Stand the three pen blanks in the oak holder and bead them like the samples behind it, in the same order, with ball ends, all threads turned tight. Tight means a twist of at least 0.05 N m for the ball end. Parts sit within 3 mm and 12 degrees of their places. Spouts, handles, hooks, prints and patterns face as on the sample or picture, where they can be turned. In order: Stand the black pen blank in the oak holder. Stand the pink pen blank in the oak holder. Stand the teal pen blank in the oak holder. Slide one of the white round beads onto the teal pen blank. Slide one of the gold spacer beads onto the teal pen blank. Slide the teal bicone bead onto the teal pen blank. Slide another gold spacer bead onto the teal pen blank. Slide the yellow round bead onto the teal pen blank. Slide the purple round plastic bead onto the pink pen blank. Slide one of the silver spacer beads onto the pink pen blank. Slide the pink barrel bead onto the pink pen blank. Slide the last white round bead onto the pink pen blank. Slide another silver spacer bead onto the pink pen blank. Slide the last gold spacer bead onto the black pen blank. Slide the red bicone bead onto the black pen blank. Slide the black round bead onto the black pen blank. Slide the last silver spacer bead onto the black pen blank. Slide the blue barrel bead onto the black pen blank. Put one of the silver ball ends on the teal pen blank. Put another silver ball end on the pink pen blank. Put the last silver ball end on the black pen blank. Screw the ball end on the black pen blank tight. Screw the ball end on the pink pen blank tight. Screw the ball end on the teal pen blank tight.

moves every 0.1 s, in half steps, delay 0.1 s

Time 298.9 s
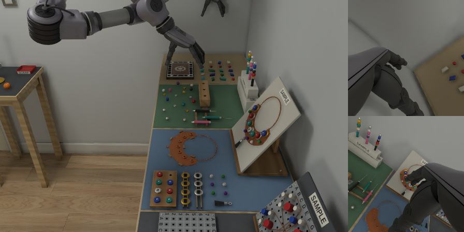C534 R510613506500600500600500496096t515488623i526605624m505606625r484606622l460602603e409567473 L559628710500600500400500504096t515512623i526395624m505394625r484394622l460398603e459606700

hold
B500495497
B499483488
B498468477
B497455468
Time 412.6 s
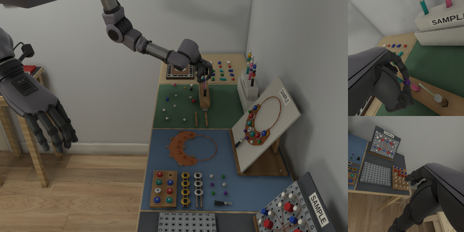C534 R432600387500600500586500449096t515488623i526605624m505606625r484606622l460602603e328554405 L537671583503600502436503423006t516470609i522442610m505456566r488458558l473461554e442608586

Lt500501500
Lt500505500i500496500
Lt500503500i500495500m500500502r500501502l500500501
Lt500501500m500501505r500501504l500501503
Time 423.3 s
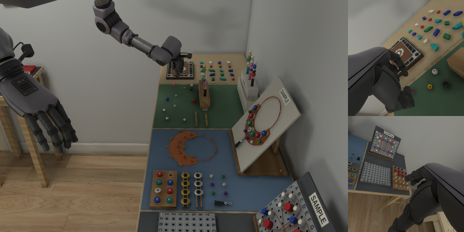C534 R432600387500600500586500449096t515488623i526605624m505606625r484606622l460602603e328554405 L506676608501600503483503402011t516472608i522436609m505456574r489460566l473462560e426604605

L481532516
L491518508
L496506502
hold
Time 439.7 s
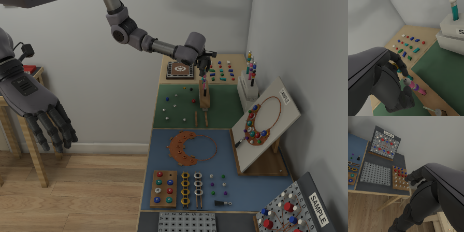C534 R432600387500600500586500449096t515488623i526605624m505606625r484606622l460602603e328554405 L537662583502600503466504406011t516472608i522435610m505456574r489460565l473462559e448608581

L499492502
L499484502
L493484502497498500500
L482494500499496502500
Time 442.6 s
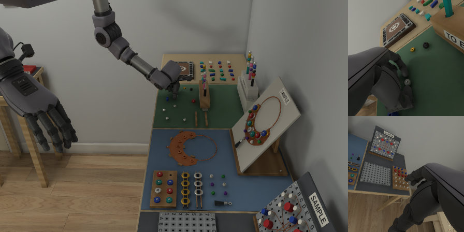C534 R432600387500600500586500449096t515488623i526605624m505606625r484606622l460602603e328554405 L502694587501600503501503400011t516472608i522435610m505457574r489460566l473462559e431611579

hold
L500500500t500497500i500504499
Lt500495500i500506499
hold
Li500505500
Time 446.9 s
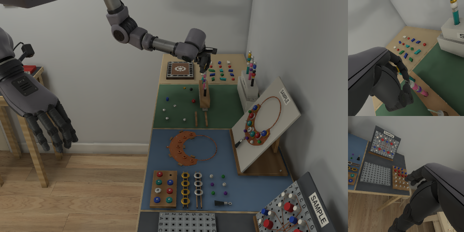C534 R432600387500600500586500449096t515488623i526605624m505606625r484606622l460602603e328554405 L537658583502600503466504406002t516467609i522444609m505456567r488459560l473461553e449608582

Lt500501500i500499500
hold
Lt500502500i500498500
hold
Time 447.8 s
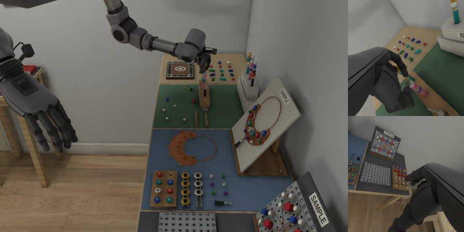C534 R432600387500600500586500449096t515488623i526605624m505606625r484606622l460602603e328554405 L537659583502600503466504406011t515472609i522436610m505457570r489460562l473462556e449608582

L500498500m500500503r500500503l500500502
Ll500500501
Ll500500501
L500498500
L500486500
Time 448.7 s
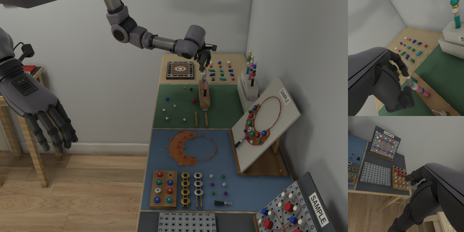C534 R432600387500600500586500449096t515488623i526605624m505606625r484606622l460602603e328554405 L536654584502600503466504406011t515472609i522435610m505457574r489460566l473462559e448607584

L456536546
L448556553
L448566553
L448576553
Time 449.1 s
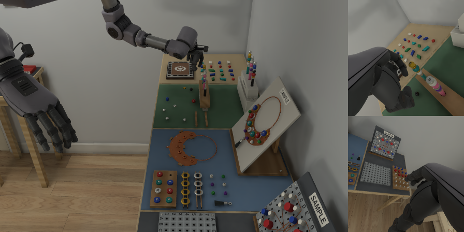C534 R432600387500600501586500449096t515488623i526605624m505606625r484606622l460602603e328554405 L527661593502600503466504406011t515472609i522435610m505457574r489460566l473462559e440607594

L450576550
L460570542
L467560533
L479544519
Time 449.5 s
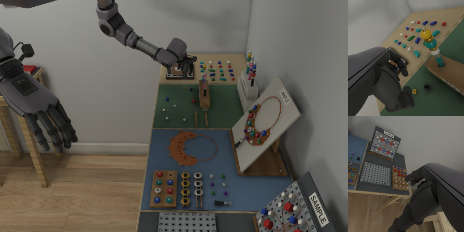C534 R432600387500600500586500449096t515488623i526605624m505606625r484606622l460602603e328554405 L517677603502600503466504406011t515472609i522435610m505457574r489460566l473462559e432606600

L489528509
L496512505
hold
L500500500
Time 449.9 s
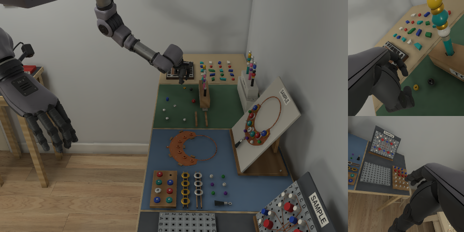C534 R432600387500600500586500449096t515488623i526605624m505606625r484606622l460602603e328554405 L514684606502600503466503406011t515472609i522435610m505457574r489460566l473462559e430606600

hold
hold
L501512498
L501526498
L500536500
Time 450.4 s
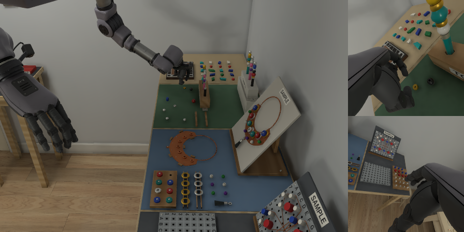C534 R432600387500600500586500449096t515488623i526605624m505606625r484606622l460602603e328554405 L514686606502600503466504406011t515472609i522435610m505457574r489460566l473462559e430606599

L500540500
L500532500
L500520500
L499510502
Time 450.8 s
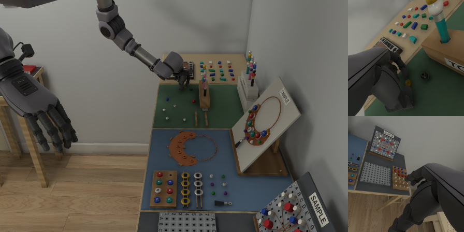C534 R432600387500600500586500449096t515488623i526605624m505606625r484606622l460602603e328554405 L514693606502600503466503406011t515472609i522435610m505457574r489460566l473462559e433608595

hold
hold
Lt500498500i500502500
Lt500495500i499505500
hold
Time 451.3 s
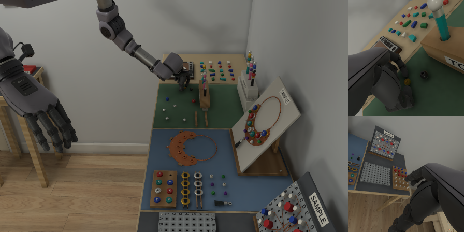C534 R432600387500600500586500449096t515488623i526605624m505606625r484606622l460602603e328554405 L514694606502600503466504406009t515471609i522436610m505457574r489460566l473462559e433608595

Li499505500
Lt500498500i499505500
Lt500498500i499505500
Lt500500499i500503500
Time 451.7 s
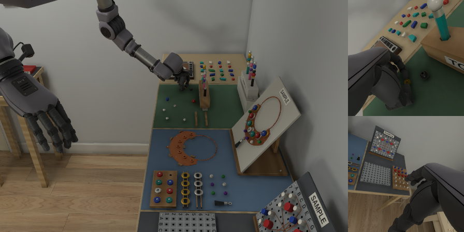C534 R432600387500600500586500449096t515488623i526605624m505606625r484606622l460602603e328554405 L514694606502600503466504406002t515467609i522443610m505457574r489460566l473462559e433608595

Li500502498m500500499r500500499
L500498500t501498498m500500497r500500497l500500497
L500486500t501495499i500504498
L501468498i500503499m500500497r500500497
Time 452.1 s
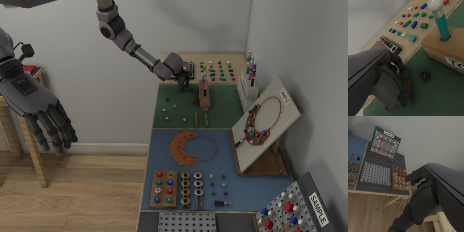C534 R432600387500600500586500449096t515488623i526605624m505606625r484606622l460602603e328554405 L514693606502600503466504406002t515467608i522444609m505457572r489460564l473462558e433608595

L505442494m500500497r500500497l500500498
L509422486i500504498m500500497l500500498
L519414471m500500497r500499498
L525418455r500499498l500499498
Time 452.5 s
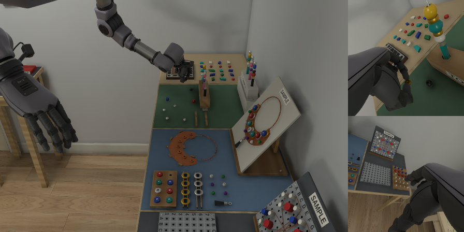C534 R432600387500600500586500449096t515488623i526605624m505606625r484606622l460602603e328554405 L515679604502600503466504406001t515467609i522444610m505456568r489460561l473462555e430606599

L533422442
L539430436
L541440430
L542448428
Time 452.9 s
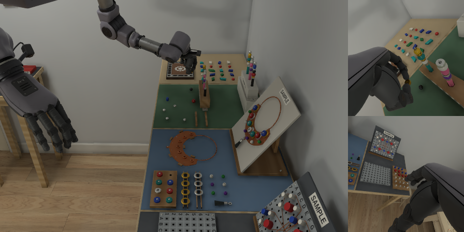C534 R432600387500600500586500449096t515488623i526605624m505606625r484606622l460602603e328554405 L523663591502600503466504406001t515467609i522444610m505456567r488459559l473461553e434608595

L542454425
L545458425
L542470428
L535482440
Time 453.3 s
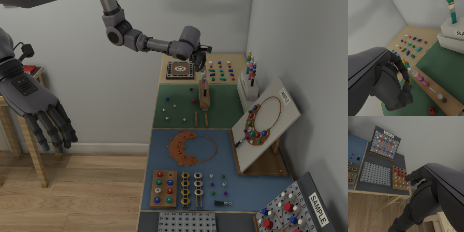C534 R432600387500600500586500449096t515488623i526605624m505606625r484606622l460602603e328554405 L531654577502600503466503406001t515467609i522444610m505456567r488459559l473461553e444609579

L521496463
L514502478498500499500
L505504491
hold
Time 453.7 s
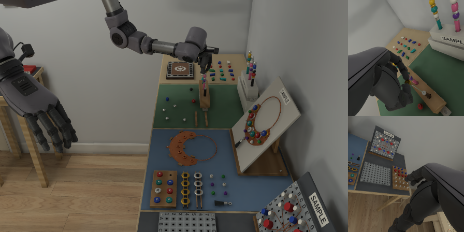C534 R432600387500600500586500449096t515488623i526605624m505606625r484606622l460602603e328554405 L536652568502600503466503406001t515467609i522444610m505456567r488459559l473461553e449608569

hold
L502508501
L500516503
L500518503
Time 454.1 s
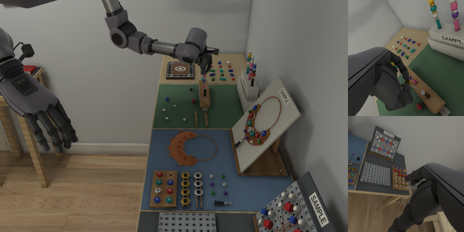C534 R432600387500600500586500449096t515488623i526605624m505606625r484606622l460602603e328554405 L536653567502600503466503406001t515467609i522444610m505456567r488459559l473461553e449608569

L500518500
L500518500
L500522500
L500536500
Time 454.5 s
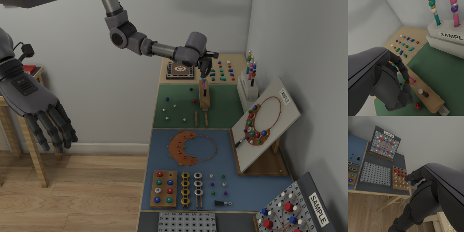C534 R432600387500600500586500449096t515488623i526605624m505606625r484606622l460602603e328554405 L536657568502600503466503406001t515467609i522444610m505456567r488459559l473461553e449608569

L498546499
L498550499
L500548500
L500536500500500500500
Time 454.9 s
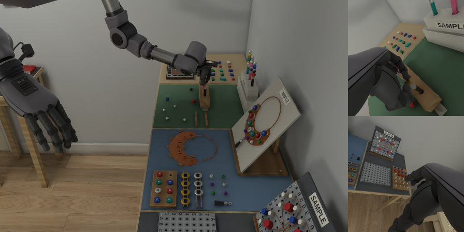C534 R432600387500600500586500449096t515488623i526605624m505606625r484606622l460602603e328554405 L536668568502600503466503406001t515467609i522444610m505456567r488459559l473461553e449608568

L499524502
L500512500
hold
hold
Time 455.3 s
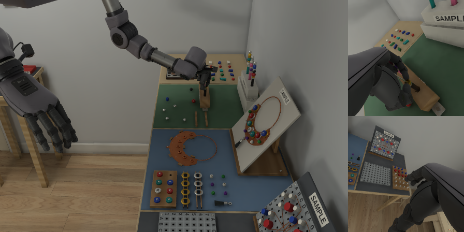C534 R432600387500600500586500449096t515488623i526605624m505606625r484606622l460602603e328554405 L536672568502600503466503406001t515467609i522444610m505456567r488459559l473461553e450608567

hold
Lt500498499i500502499
Lt499500500i500501500
Lt500501500i500499500
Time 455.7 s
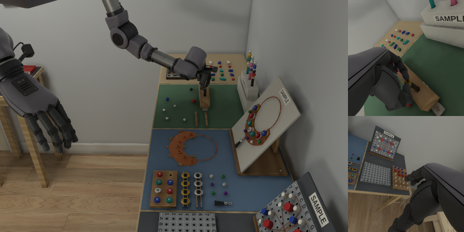C534 R432600387500600500586500449096t515488623i526605624m505606625r484606622l460602603e328554405 L536672568502600503466503406001t515467609i522444610m505456567r488459559l473461553e450608567

hold
Lt501502500i500498500
Li500498500
Lt500505500i500495500
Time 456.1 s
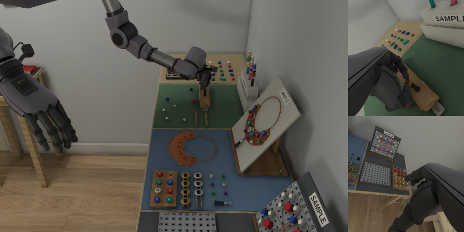C534 R432600387500600500586500449096t515488623i526605624m505606625r484606622l460602603e328554405 L536672568502600503466503406004t515468609i522442610m505456567r488459559l473461553e450608567

Lt500508501i501491500m500500503r500501503l500501503
Lt500506500m500500505r500501505l500501504
Lt500502500m500500506r500501505l500501505
Lr500500504
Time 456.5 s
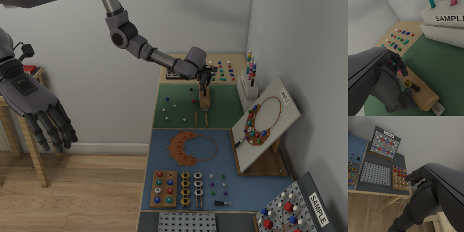C534 R432600387500600500586500449096t515488623i526605624m505606625r484606622l460602603e328554405 L536672568502600503466503406014t515475609i523434610m505457570r489460562l473462556e450608567

hold
Lm500500501l500500501
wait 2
L500498500
L500492500
L497482500
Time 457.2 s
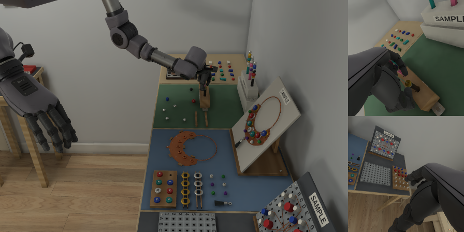C534 R432600387500600500586500449096t515488623i526605624m505606625r484606622l460602603e328554405 L536672568502600503466503406014t515474609i523433610m505457574r489460566l473463559e450608567

L493466502
L485450503
L475452502
L468470504
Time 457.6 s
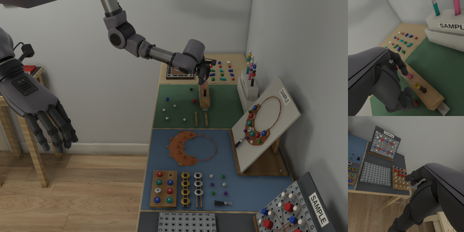C534 R432600387500600500586500449096t515488623i526605624m505606625r484606622l460602603e328554405 L535664568502600503466503406014t515474609i523433610m505457574r489460566l473463559e447609569

L461498506500494500500
L454526508500486500500
L454552508502480501500
L461574509502476501500
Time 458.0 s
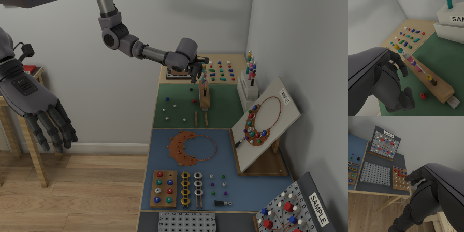C534 R432600387500600500586500449096t515488623i526605624m505606625r484606622l460602603e328554405 L525665569502600503472503404014t515474609i523433610m505457574r489460566l473463559e440610571

L478580508500480500500
L495574506
L509554502
L514530502
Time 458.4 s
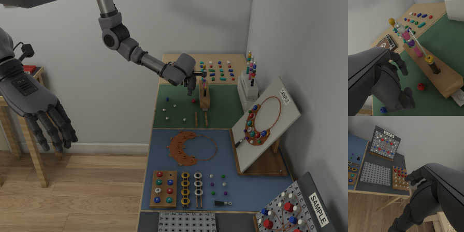C534 R432600387500600500586500449096t515488623i526605624m505606625r484606622l460602603e328554405 L521681571501600503483504401014t515474609i523433610m505457574r489460566l473463559e441610568

L513512500
hold
hold
L500500500
hold
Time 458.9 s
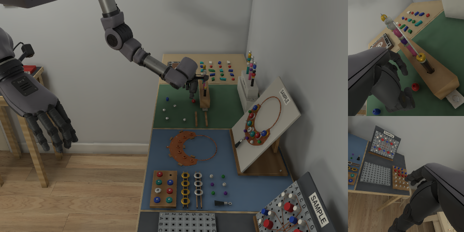C534 R432600387500600500586500449096t515488623i526605624m505606625r484606622l460602603e328554405 L523684571501600503483503402014t515474609i523433610m505457574r489460566l473463559e444609567

hold
L500512500
L502526501
L500536500
L500538500
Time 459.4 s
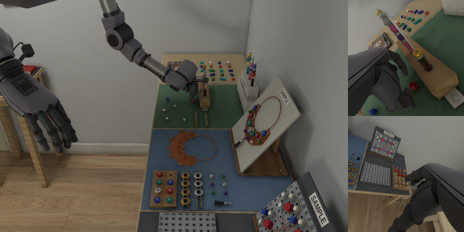C534 R432600387500600500586500449096t515488623i526605624m505606625r484606622l460602603e328554405 L523686571501600503483503402014t515474609i523433610m505457574r489460566l473463559e445609566

L498532499
L501520498
L500512500
hold
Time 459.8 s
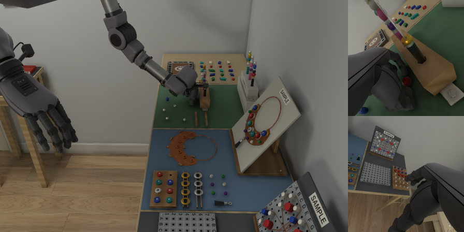C534 R432600387500600500586500449096t515488623i526605624m505606625r484606622l460602603e328554405 L523693571501600503483504402014t515474609i523433610m505457574r489460566l473463559e449608564

hold
Lt500499500i500502500
Lt500495500i499506500
hold
Li499506500
Li499506499
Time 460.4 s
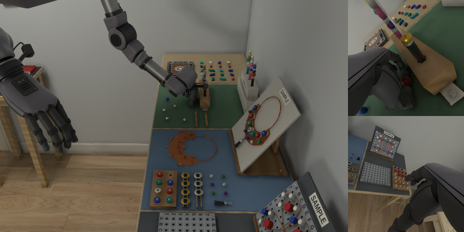C534 R432600387500600500586500449096t515488623i526605624m505606625r484606622l460602603e328554405 L523694571501600503483503402010t515472609i522437610m505457574r489460566l473463559e449608564

Lt500502499i500501499
Lt501500498i500502498m500500499r500500499l500500499
Lt501498498m500500497r500500497l500500497
L500496500t501496499i500503499
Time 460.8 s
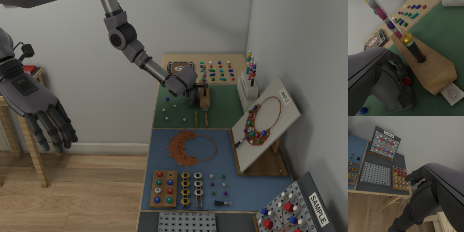C534 R432600387500600500586500449096t515488623i526605624m505606625r484606622l460602603e328554405 L523694571501600503483503402008t515472608i522440609m505457574r489460566l473463559e449608564

L500484500i500503499m500500497r500500497
L500466500t500497500m500500497r500500497l500500498
L502440501500506500500i500504499m500500497
L504416501500512500500t500497499m500500497r500499498l500499498
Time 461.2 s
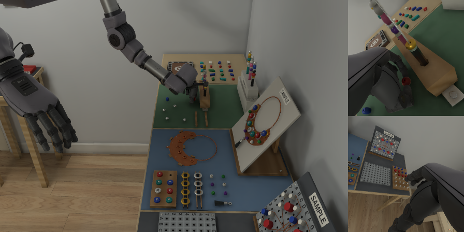C534 R432600387500600500586500449096t515488623i526605624m505606625r484606622l460602603e328554405 L523690571502600503483503402007t516470608i522441609m505457570r489460562l473463556e447609565

L506402500500516500500r500499498
L513398498500518500500
L522400495502516501500
L529406493502512501500
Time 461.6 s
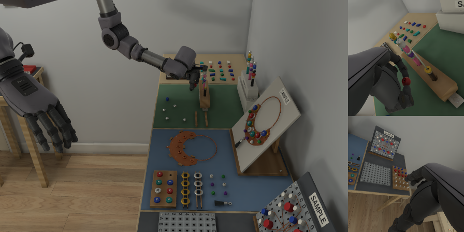C534 R432600387500600500586500449096t515488623i526605624m505606625r484606622l460602603e328554405 L525669571502600502472503404006t515470608i522441610m505457567r488459559l473462554e440610571

L539424488500508500500
L544448488
L537476490
L528492492
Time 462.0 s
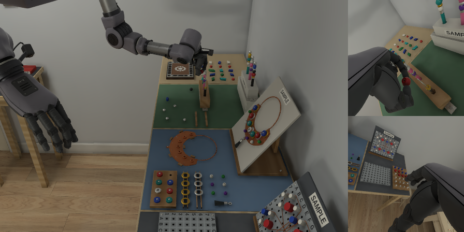C534 R432600387500600500586500449096t515488623i526605624m505606625r484606622l460602603e328554405 L532653569502600503466503406006t515470608i522441610m505457567r488459559l473462554e445609571

L514500496
hold
hold
hold
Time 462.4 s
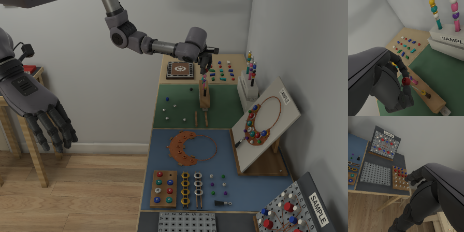C534 R432600387500600500586500449096t515488623i526605624m505606625r484606622l460602603e328554405 L536652568502600503466503406006t515470608i522441610m505457567r488459559l473462554e449608569

hold
L501508498
L500516497
L500518497
L500516500
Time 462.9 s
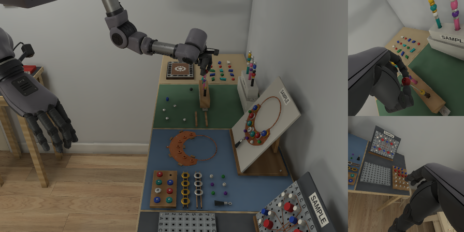C534 R432600387500600500586500449096t515488623i526605624m505606625r484606622l460602603e328554405 L536653567502600503466503406006t515470608i522441610m505457567r488459559l473462554e449608569

L500516500
L500520500
L500532500
L499544502
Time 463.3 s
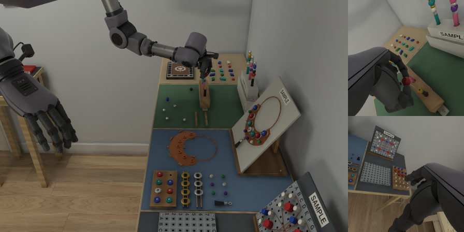C534 R432600387500600500586500449096t515488623i526605624m505606625r484606622l460602603e328554405 L536658567502600503466503406006t515470608i522441610m505457567r488459559l473462554e449608568

L499548502
L500544500
L501534498
L500522500
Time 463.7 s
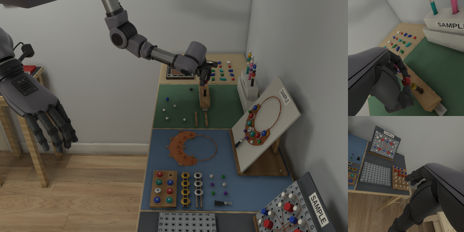C534 R432600387500600500586500449096t515488623i526605624m505606625r484606622l460602603e328554405 L536666567502600503466503406006t515470608i522441610m505457567r488459559l473462554e449608567

hold
hold
L500500500
hold
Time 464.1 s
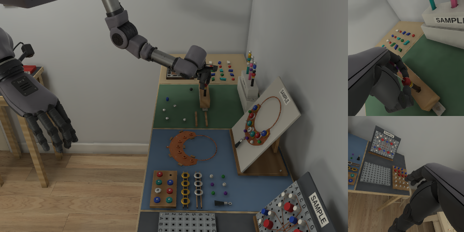C534 R432600387500600500586500449096t515488623i526605624m505606625r484606622l460602603e328554405 L536671567502600503466503406006t515470608i522441610m505457567r488459559l473462554e450608567

L500500500i500503499l500499499
Lt500499500i500501500l500500499
Lt500501500i500499500l500501500
Ll500501501
Lt500501500
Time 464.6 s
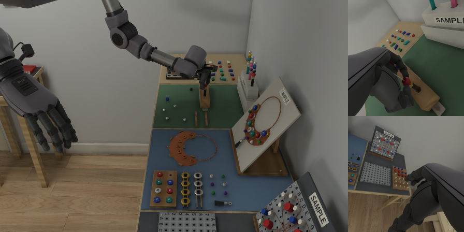C534 R432600387500600500586500449096t515488623i526605624m505606625r484606622l460602603e328554405 L536671567502600503466503406007t515471608i522441610m505457567r488459559l473461553e450608567

Lt500501500i500499500
Lt500504500i500497500
Lt500505500i500495500
Lt500502500i500495500m500500502r500501502l500500501
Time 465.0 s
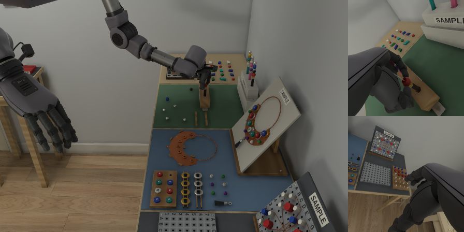C534 R432600387500600500586500449096t515488623i526605624m505606625r484606622l460602603e328554405 L536671567502600503466503406010t515473608i522439610m505457567r488459559l473462554e450608567

Lt500499500m500500504r500501504l500500503
Lt501497500m500500505r500501505l500500504
Lm500500505r500500505
L500498500l500500502
